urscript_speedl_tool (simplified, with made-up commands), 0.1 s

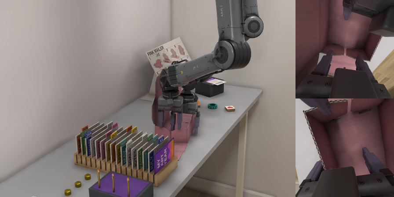R 141 752 1650, -8 97 -24, -94 1 35, 94. L 77 693 1564, -1 100 0, 97 1 -26, 65. Base. Camera 1552, -1 34 94, 100 3 0

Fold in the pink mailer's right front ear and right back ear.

right: speedl(in_tool([-0.180, 0.018, -0.077, -0.06, 0.43, 0.12]), a=5)
right: rq_move(0)
left: speedl(in_tool([0.000, -0.001, 0.011, 0.00, 0.00, 0.00]), a=5)
left: rq_move(76)
set_base([0.000, 0.000, 0.00])
